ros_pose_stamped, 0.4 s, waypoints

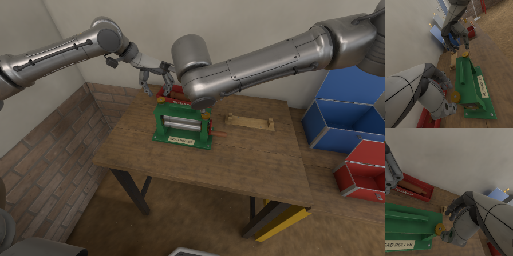R 580 39 199, 0 0 -100, 89 -46 0, 37, tips 14 24 134, 26 81 136, 8 72 132, -11 45 65. L 629 226 194, 0 -1 -100, -39 92 -1, 40, tips 14 -24 133, 25 -77 135, 6 -84 136, -12 -78 132. Base. Head 9 47. Camera 138 18 572, 66 11 -74, 16 -99 0
right_pose: {position: {x: 0.5799, y: 0.0392, z: 0.1991}, orientation: {x: 0.853, y: 0.522, z: -0.003, w: 0.001}}
right_gripper: {position: 0.0367}
right_thumb: {thumb_x: 0.0142, thumb_y: 0.0237, thumb_z: 0.1336}
right_index: {index_x: 0.0263, index_y: 0.0810, index_z: 0.1355}
right_middle: {middle_x: 0.0078, middle_y: 0.0723, middle_z: 0.1323}
right_ring: {ring_x: -0.0106, ring_y: 0.0450, ring_z: 0.0649}
left_pose: {position: {x: 0.6290, y: 0.2265, z: 0.1945}, orientation: {x: 0.199, y: -0.980, z: 0.004, w: 0.002}}
left_gripper: {position: 0.0401}
left_thumb: {thumb_x: 0.0143, thumb_y: -0.0238, thumb_z: 0.1330}
left_index: {index_x: 0.0247, index_y: -0.0765, index_z: 0.1345}
left_middle: {middle_x: 0.0059, middle_y: -0.0837, middle_z: 0.1355}
left_ring: {ring_x: -0.0116, ring_y: -0.0781, ring_z: 0.1316}
base: {forward: 0.0000, left: 0.0000, turn_left: 0.000}
head: {pan: 0.164, tilt: 0.828}

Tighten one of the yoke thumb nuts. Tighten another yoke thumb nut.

right_pose: {position: {x: 0.5593, y: -0.0325, z: 0.2503}, orientation: {x: 0.724, y: 0.689, z: 0.001, w: -0.001}}
right_gripper: {position: 0.0689}
right_thumb: {thumb_x: 0.0121, thumb_y: 0.0083, thumb_z: 0.1342}
right_index: {index_x: 0.0258, index_y: 0.0973, index_z: 0.1356}
right_middle: {middle_x: 0.0065, middle_y: 0.0931, middle_z: 0.1350}
right_ring: {ring_x: -0.0107, ring_y: 0.0430, ring_z: 0.0707}
left_pose: {position: {x: 0.5693, y: 0.2687, z: 0.2438}, orientation: {x: 0.255, y: -0.967, z: -0.001, w: -0.002}}
left_gripper: {position: 0.0702}
left_thumb: {thumb_x: 0.0120, thumb_y: -0.0084, thumb_z: 0.1339}
left_index: {index_x: 0.0245, index_y: -0.0936, index_z: 0.1356}
left_middle: {middle_x: 0.0060, middle_y: -0.0981, middle_z: 0.1358}
left_ring: {ring_x: -0.0116, ring_y: -0.0944, ring_z: 0.1316}
base: {forward: -0.0002, left: -0.0001, turn_left: 0.000}
